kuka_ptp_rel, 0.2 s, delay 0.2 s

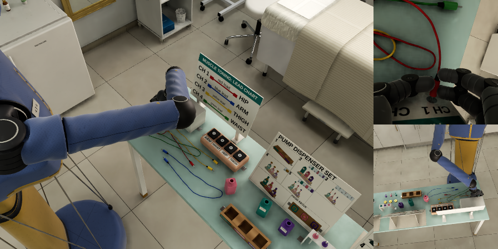R joints 77 1 -114 74 -51 10 43, 684 247 860, -20 28 -94, -49 80 35, 3, tips 0 -13 158, 15 12 160, -15 12 161. Torso joints 929. Base. Camera 344 -920 2337, 24 55 -80, 92 -39 0

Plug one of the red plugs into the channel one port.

PTP_REL {A1 0.00, A2 -0.25, A3 -0.02, A4 -0.64, A5 -0.08, A6 0.35, A7 -0.26}
GRIP(0.0)
